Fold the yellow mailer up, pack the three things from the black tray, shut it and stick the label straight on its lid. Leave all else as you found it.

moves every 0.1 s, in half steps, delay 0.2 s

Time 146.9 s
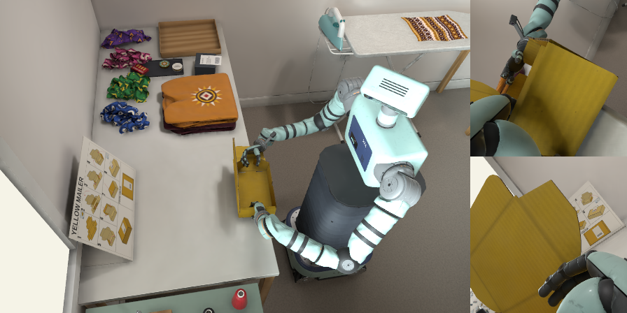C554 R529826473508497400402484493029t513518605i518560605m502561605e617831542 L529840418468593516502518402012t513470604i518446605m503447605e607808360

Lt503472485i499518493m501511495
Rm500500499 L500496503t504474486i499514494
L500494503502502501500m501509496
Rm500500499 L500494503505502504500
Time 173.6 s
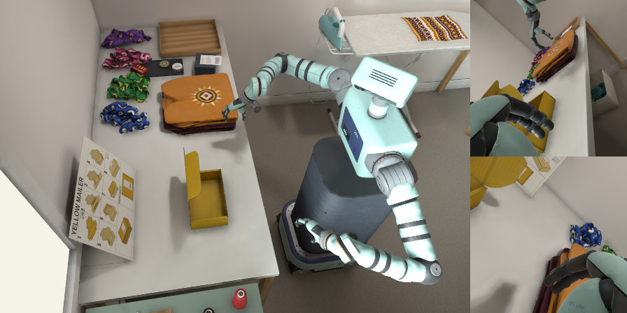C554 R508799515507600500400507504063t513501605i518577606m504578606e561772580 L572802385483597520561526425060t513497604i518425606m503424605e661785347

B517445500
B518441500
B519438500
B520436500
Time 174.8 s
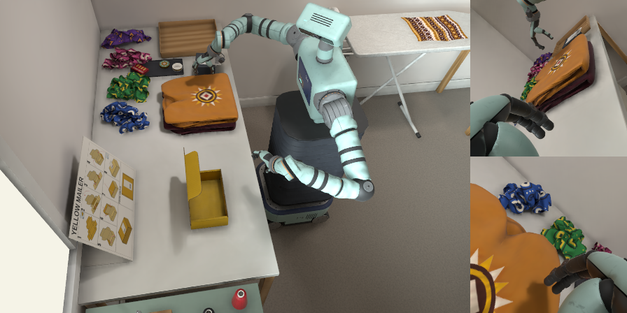C554 R470799590507600499400507504063t513501605i518577606m504578606e523772655 L535802460483597520561526425060t513497604i518425606m503424605e624785422

B518441500
B517444500
B516448500
B515453500
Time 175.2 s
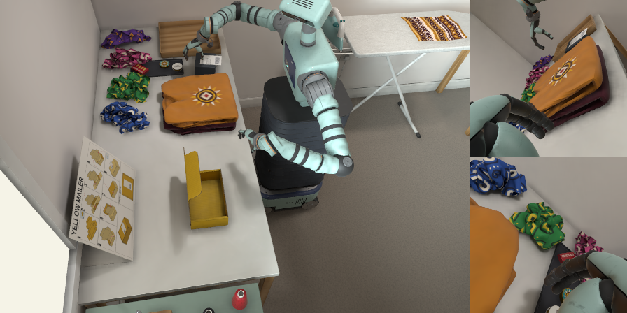C554 R455799619507600499400507504063t513501605i518577606m504578606e507772686 L520802488483597520561526425060t513497604i518425606m503424605e608785453

B513458500
B511463500
B510469500
B508475500
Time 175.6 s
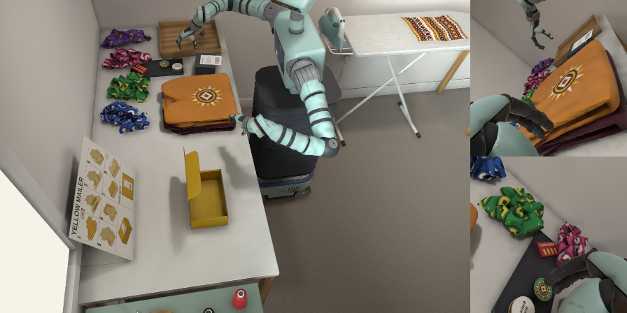C554 R447799636507600499400507504063t513501605i518577606m504578606e500772700 L511802506483597520561526425060t513497604i518425606m503424605e600785467

B506482500
B504488500
hold
hold
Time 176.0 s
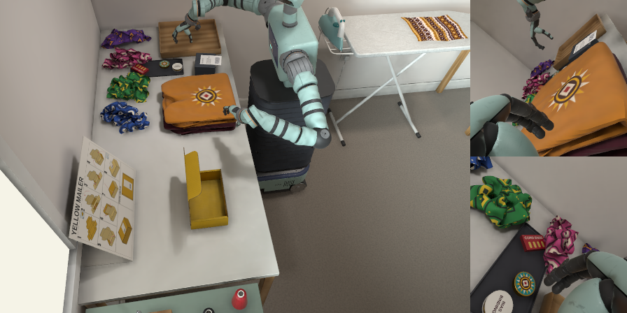C554 R441799648507600499400507504063t513501605i518577606m504578606e494772712 L505802517483597519561526425060t513497604i518425606m503424605e594785479

hold
hold
hold
hold
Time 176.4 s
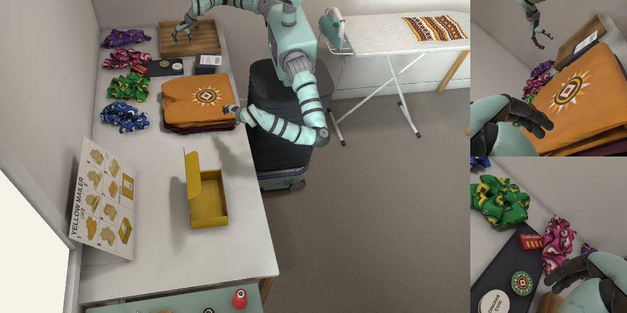C554 R441799647507600500400507504063t513501605i518577606m504578606e494772712 L505802517483597520561526425060t513497604i518425606m503424605e594785479

R469510497509482508500t500499500i500501500m500501500
R437522491520464514500
R427526487524458518500
R427528487524456518500
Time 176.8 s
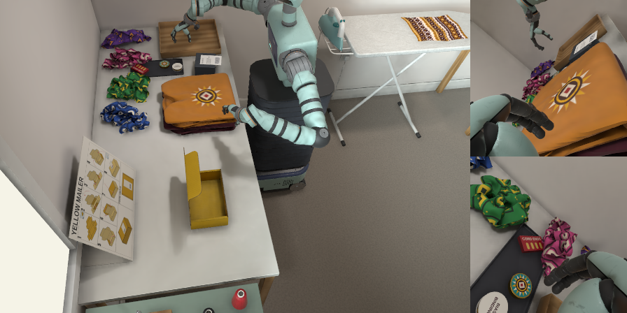C554 R438800647505600503400505499063t513501605i518577606m504578606e493774710 L505802517483597520561526425060t513497604i518425606m503424605e594785479

R425528489524456518500
R427528490523456520500
R427528490524456521500
R427526490524458521500
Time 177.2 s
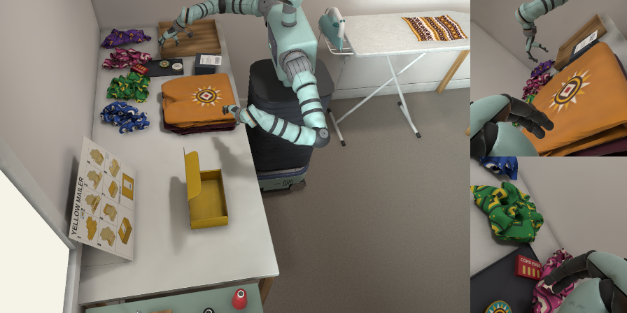C554 R421806644490598520406497467065t513500605i518578606m504578606e490780703 L505803517483597520561526425060t513497604i518425606m503424605e594785479

R426526492523458520500
R424530490521456518500
R420540489521460518500
R417554489517466517500
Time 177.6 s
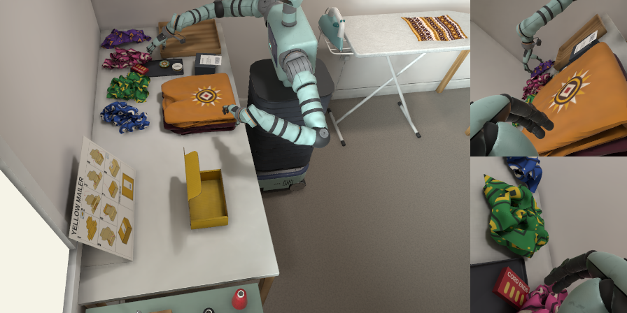C554 R404813642469590530422493438065t513500605i518578606m504578606e487782696 L505802517483597520561526425060t513497604i518425606m503424605e594785479

R421568490509478511500
R430572493503490505500
R459546496502498504500
R487514500
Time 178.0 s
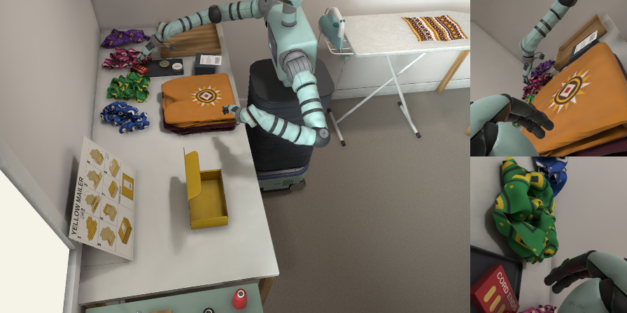C554 R385825639453583531439495421065t513500605i518578606m504578606e482783681 L505802517483597520561526425060t513497604i518425606m503424605e594785479

hold
hold
hold
hold
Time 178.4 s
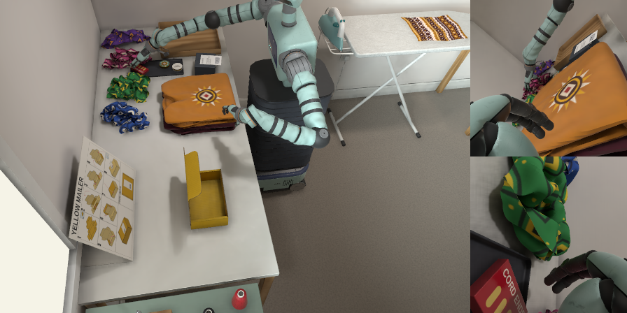C554 R379831638452582531440495420065t513500605i518578606m504578606e480782671 L505802517483597520561526425060t513497604i518425606m503424605e594785479

R504516501500498500500
R505536504
R506542505500498500500
R506538505
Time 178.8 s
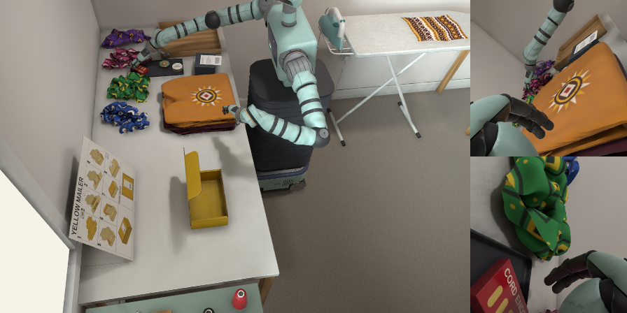C554 R379833638452582531441495420065t513500605i518578606m504578606e480783670 L505803517483597520561526425060t513497604i518425606m503424605e594785479

R505522504500498500500
R504504501
hold
hold
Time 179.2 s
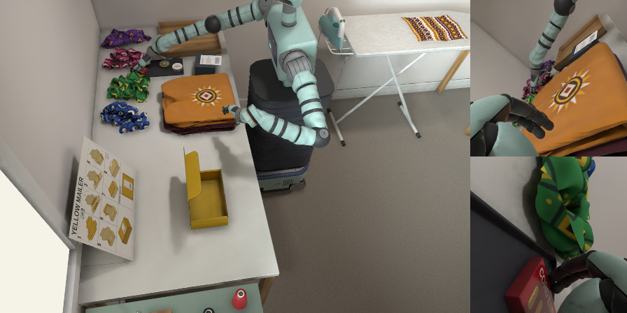C554 R379841639451582530442495419065t512500605i518578606m504578606e481785665 L505802517483597520561526425060t513497604i518425606m503424605e594785479

hold
hold
R506496502
hold
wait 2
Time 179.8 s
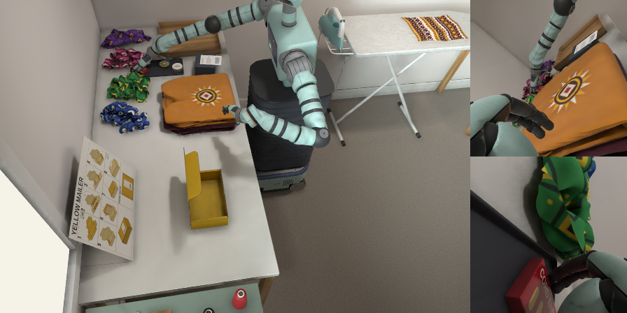C554 R380841639451582530442495419065t512500605i518578606m504578606e481785665 L505803517483597520561526425060t513497604i518425606m503424605e594785479

Rt500504500i500495500m500495500
Rt500510500i500490500m500489500
Rt500511500i500489500m500488500
Rt501510500i500496500m500495500
Rt500498500i500495500m500498500
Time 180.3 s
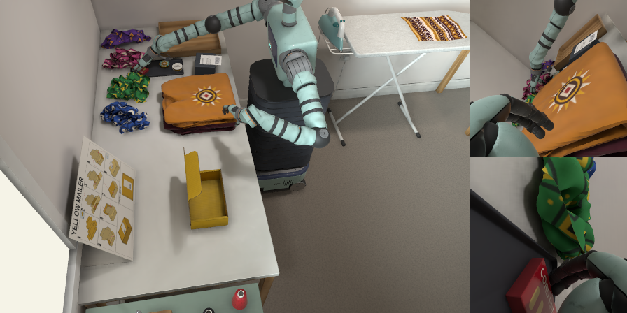C554 R380841639451582530442495419057t512504605i518573606m504574606e481785665 L505802517483597520561526425060t513497604i518425606m503424605e594785479

Rt500504500m500497499
Rt501516498i500488498m500493498
Rt502529494i499483497m500490498
Rt503531493i499481496m500489498
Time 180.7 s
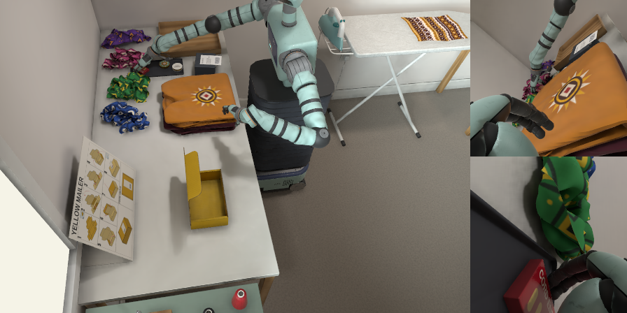C554 R380841639451582530442495419048t512507605i518568606m504568606e481785665 L505802517483597520561526425060t513497604i518425606m503424605e594785479

Rt503532491i499479495m500487497
Rt503531492
Rt502528493i500481496m500488497
Rt502525495i500483497m500489498
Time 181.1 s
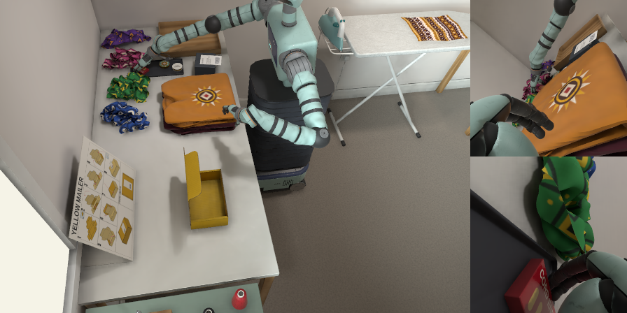C554 R380841639451582530442495419043t512511605i517566605m504567605e481785665 L505802517483597520561526425060t513497604i518425606m503424605e594785479

Rt501520497i500486498m500491499
Rt500511499i500492499m500494499
Rt500505500i500496500m500496500
R506474502t500506499
R510434503t500512499i500494499m501495499
R516408500t501520497i500489498m501493498
R522402495499498502500t502529494i500483496m500490497
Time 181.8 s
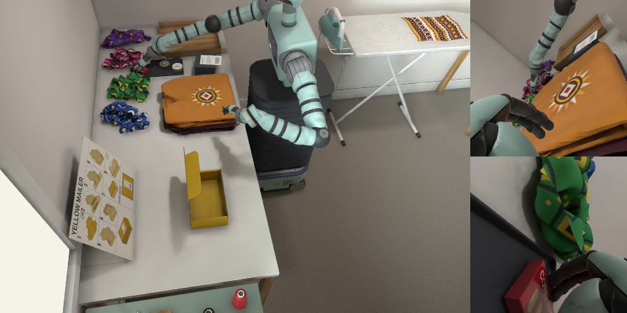C554 R380838639451582530442496419046t512508605i518566606m503567606e481784672 L505803517483597520561526425060t513497604i518425606m503424605e594785479

R541414474499492502500t502530493i500483496m500489497
R565436445500484500500e506488545
R581454427498478499500t502526495i499483497m500492499
R587464419498476499500t502523496i498485498m501493499
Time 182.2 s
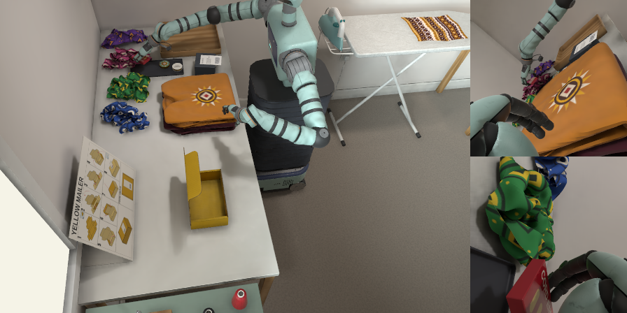C554 R387819635449581528445495416042t512510604i519566605m503565605e482781684 L505802517483597520561526425060t513497604i518425606m503424605e594785479

R588472415500476497500t502520497i498487498m501494499
R585478413500478497500t501516498i499489498m501495499
R584484408498478499500t501513498i499490498m500496499
R582492404498478499500t501511499i499492499m500497499
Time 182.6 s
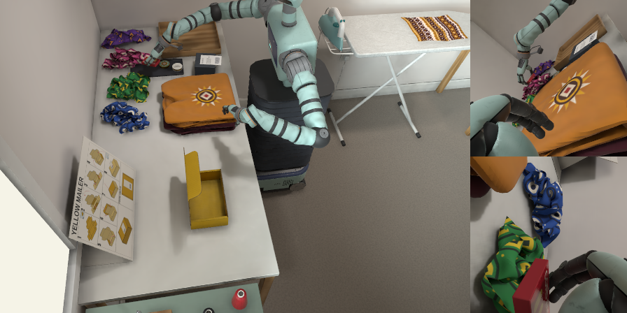C554 R403813619446581520458495409043t512510604i518566606m503565605e483781687 L505802517483597520561526425060t513497604i518425606m503424605e594785479

R580496403498480499500t501512499i499491499
R578496403500480500500t501516498i499489498m501496499
R576498405500480500500t502520497i499487498m501495499
R578498406498482499500t502521497i499486498m501494499
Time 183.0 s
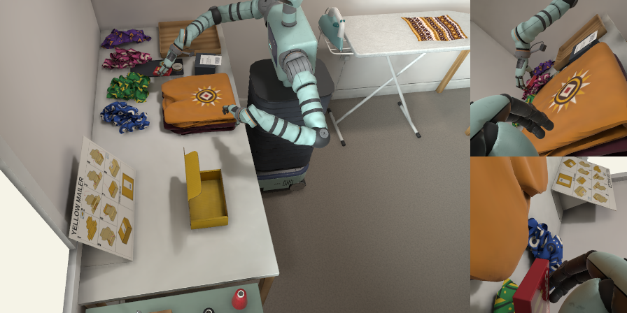C554 R423811596443582511475495403044t512509604i518567605m503565605e482784679 L505803517483597520561526425060t513497604i518425606m503424605e594785479

R578496406498482499500
R577496408500480500500
R577496408500480500500t502519497
R578496406500480500500
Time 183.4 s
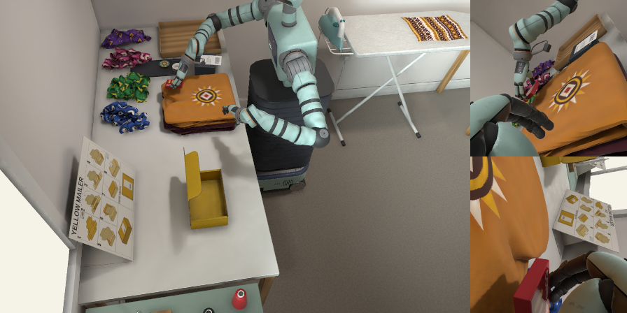C554 R439811575443582503488495401043t512510604i518567606m503565605e481787665 L505802517483597520561526425060t513497604i518425606m503424605e594785479

R578498406498480499500
R577496408498482499500t501518498i499487498
R578496409500482500500
R578494406499480502500
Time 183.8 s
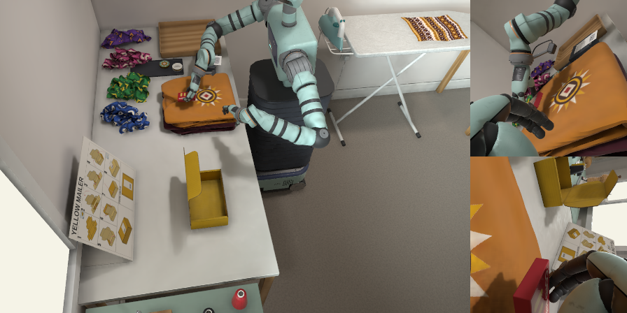C554 R454811556443582495501495400043t512510604i518567606m503565605e482787653 L505803517483597520561526425060t513497604i518425606m503424605e594785479

R561496429497484500500
R529496469
R507496498
hold
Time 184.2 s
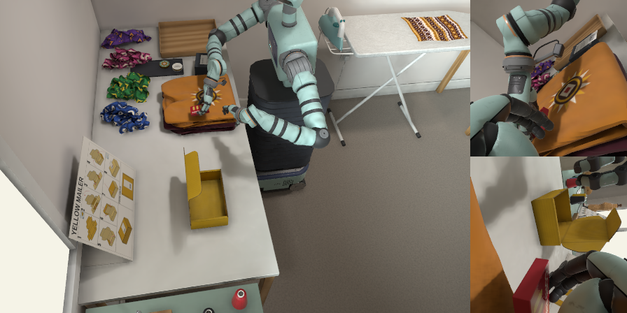C554 R470811536444582488514495401043t512510605i518566606m504565605e487786637 L505803516483597520561526425060t513497604i518425606m503424605e594785479

hold
hold
hold
R500498500
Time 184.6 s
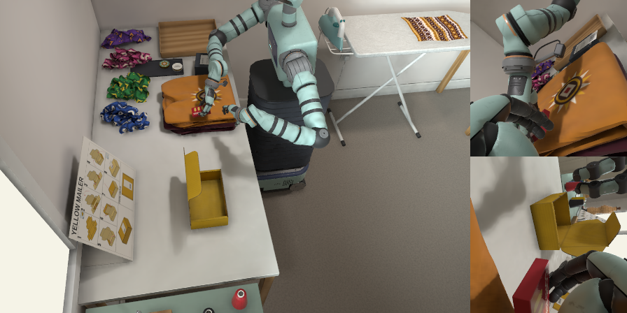C554 R470811536444582487515495401043t512510605i518566606m504565605e487786637 L505802517483597520561526425060t513497604i518425606m503424605e594785479

hold
hold
R502496504
hold
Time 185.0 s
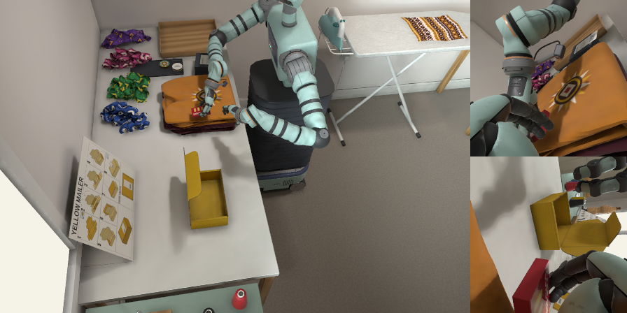C554 R470811536444582487515495401043t512510605i518566606m504565605e487786636 L505803517483597520561526425060t513497604i518425606m503424605e594785479

hold
B500505500
B500513500
B500522500
B500532500
